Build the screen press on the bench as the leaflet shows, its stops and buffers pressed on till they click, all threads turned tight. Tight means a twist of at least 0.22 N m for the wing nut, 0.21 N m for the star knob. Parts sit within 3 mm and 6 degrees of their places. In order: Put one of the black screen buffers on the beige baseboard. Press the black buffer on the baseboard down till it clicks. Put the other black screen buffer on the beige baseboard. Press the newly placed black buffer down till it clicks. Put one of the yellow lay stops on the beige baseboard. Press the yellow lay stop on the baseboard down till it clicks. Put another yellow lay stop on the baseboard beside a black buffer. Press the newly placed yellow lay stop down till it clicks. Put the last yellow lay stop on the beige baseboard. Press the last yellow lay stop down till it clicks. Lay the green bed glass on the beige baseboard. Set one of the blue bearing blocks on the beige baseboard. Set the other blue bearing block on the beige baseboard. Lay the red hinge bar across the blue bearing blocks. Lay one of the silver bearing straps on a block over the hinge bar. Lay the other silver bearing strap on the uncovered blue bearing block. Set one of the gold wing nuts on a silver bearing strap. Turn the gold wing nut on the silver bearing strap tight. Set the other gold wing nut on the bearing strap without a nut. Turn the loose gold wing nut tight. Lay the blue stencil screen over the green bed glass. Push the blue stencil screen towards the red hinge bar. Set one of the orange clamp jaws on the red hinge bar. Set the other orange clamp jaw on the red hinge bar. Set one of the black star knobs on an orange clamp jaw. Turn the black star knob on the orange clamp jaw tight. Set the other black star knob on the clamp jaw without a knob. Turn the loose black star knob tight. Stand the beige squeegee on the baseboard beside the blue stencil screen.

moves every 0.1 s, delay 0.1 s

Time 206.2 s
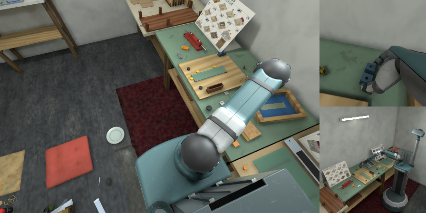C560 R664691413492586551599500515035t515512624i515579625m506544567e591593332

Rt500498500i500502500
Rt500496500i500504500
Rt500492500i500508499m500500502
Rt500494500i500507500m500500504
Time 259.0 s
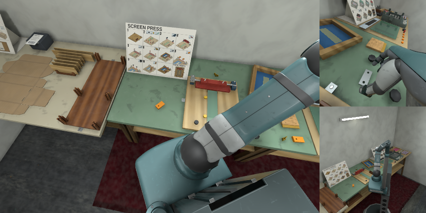C560 R634682335501589545599505488044t515506624i515587625m506543574e582551301

hold
hold
R500500499500500500500
R501501501
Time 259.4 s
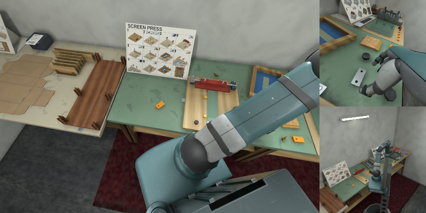C560 R635684331503589545599504485044t515506624i515587625m506543574e585553300

R502506507500499500500
R502511514500497500500
R502513516500497500500
R502514513500497500500
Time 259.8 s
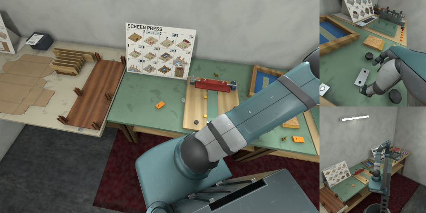C560 R636686335502589545599504488044t515506624i515587625m506543574e586555302

R501514509
R500513507500498500500
R499508504
hold
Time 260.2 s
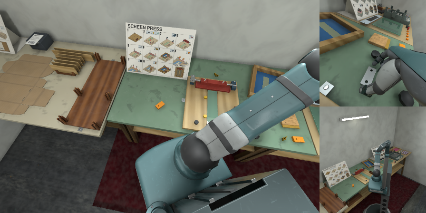C560 R636691339500589545599504491044t515506624i515587625m506543574e589560305

R500501500
hold
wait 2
Rt500506500i500494500
hold
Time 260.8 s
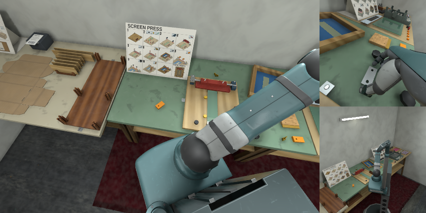C560 R636692339500589545599504491044t515506624i515587625m506543574e589560306

Rt500506500i500494500
Rt500504500i500494500
Rt500504500i500495500
Rt500504500i500495500
